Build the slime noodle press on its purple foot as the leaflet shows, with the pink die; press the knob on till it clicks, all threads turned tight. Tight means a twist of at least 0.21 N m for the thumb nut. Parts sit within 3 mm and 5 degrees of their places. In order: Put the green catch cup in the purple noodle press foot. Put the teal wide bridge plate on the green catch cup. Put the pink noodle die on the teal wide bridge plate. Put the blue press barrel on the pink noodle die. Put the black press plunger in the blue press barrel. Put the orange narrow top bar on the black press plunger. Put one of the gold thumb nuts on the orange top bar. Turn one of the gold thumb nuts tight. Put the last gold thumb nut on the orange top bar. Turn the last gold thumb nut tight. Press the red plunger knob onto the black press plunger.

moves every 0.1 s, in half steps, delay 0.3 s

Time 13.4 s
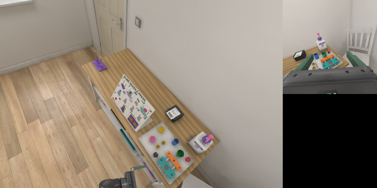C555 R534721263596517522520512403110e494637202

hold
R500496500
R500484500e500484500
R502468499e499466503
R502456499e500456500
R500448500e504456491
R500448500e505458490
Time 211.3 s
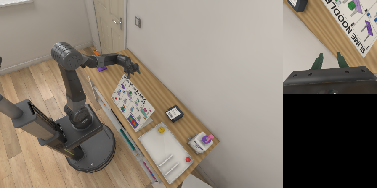C555 R516707444544584531411546501044e425611378

R602514386463474484500
R599520383464476486500
R597524382466478489500
R595528384467480491500
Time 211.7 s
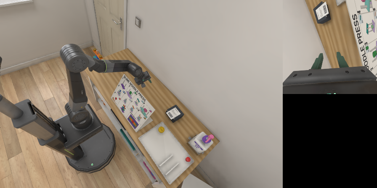C555 R539709419551584519422554469044e433613377

R593534383469482492500
R591538382470482494500
R589540382470482494500
R585544382472484497500
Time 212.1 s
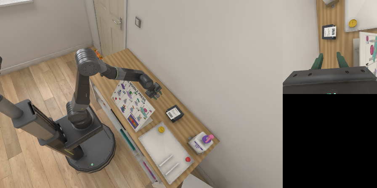C555 R562715390555583507435548440044e451618376

R582548384473486498500
R580552383475486498500
R578556383475488500500
R576560382475490500500
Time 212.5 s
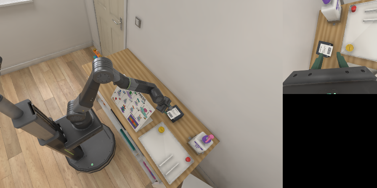C555 R580725365557582497446535424044e469627371

R571564384476492503500
R570566384475492505500
R567568385478492503500
R564572386482494503500
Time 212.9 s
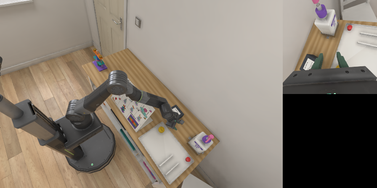C555 R597738339556582487453519414044e487640362

R563576386485494501500
R561578390487492502500
R554578404491494501500
R546574424494496500500
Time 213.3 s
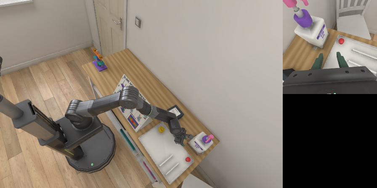C555 R609751317555581480457506410044e499655354

R533566452
R521554475
R511532493
hold
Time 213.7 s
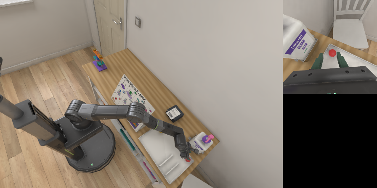C555 R621767297555580477461500408044e510678343

R497498501500498500500
hold
hold
hold
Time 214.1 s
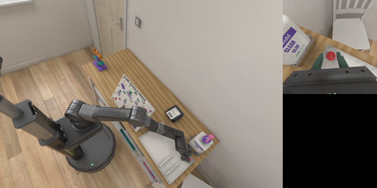C555 R623773295555580477461500408044e513687341

hold
R497498503
R496498505
hold
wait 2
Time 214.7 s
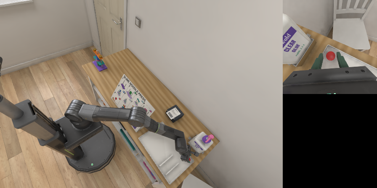C555 R623773295555581477462500407044e513687341

R497510497499502497500
R498522493
R500528494
R504524495
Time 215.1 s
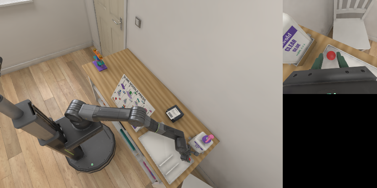C555 R623774296555580477462500408044e513687341

R503524497
R503518497
R501508498
hold
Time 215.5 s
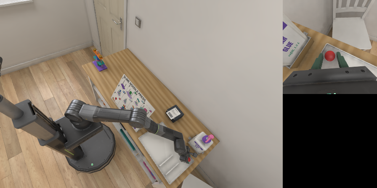C555 R624781294555580477461500408044e514693340

R497496501
R497496501500500500480
hold
hold
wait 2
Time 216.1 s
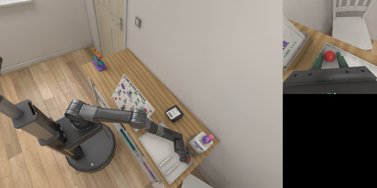C555 R624782294555580477461500408044e515694340

hold
R497494501
R497476501
R497454501
R497444501
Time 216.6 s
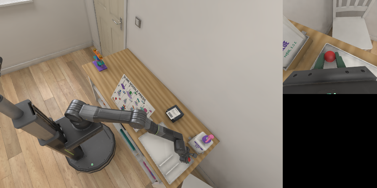C555 R624782294555580477461500408034e515694340

R498450499
R496470499
hold
R497496501
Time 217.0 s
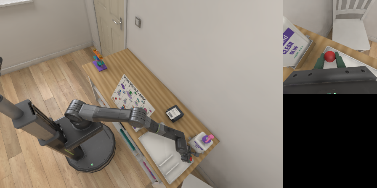C555 R624772294555580477461500408034e513688341

hold
R495496503
R477488513500498500500
R455476527499496502500
R429458544499492504500
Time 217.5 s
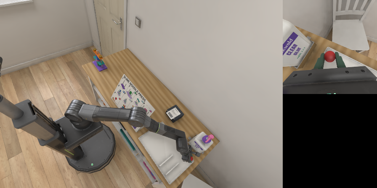C555 R624771294555580477461500408034e513687341

R406450556499490504500
R392444561496490505500
R387444564494490506500
R386444566491490510500
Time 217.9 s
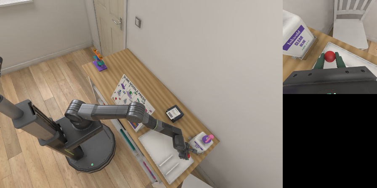C555 R613765302555581478465499406034e505666345

R386442566489490509500
R386442566487492508500
R386442566486492510500
R387444568489490509500
